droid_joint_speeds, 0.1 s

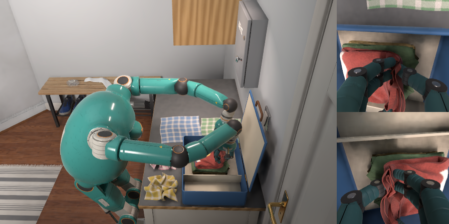R joints 105 38 -69 58 99 -95 -137, 591 -91 101, -17 11 -98, -98 -1 17, 1, tips 0 -11 145, 12 8 147, -12 7 147. L joints 110 28 -73 48 -80 96 43, 590 32 105, -18 -7 -98, 98 -2 -18, 0, tips 0 12 144, 12 -4 146, -12 -5 146. Torso joints 421. Base. Camera 440 -1161 1187, -7 80 -59, 100 6 -4

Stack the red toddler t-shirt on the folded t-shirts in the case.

[-0.05, -0.11, -0.03, -0.20, -0.14, 0.15, -0.14, 1.00, 0.000, 0.000, 0.000, 0.000, 0.000, 0.000, 0.000, 0.000, 0.000, -0.05, -0.14, -0.05, -0.29, -0.10, -0.17, -0.17, 1.00, 0.000, 0.000, 0.000, 0.000, 0.000, 0.000, 0.000, 0.000, 0.000, 0.000, 0.000, 0.000, 0.00]
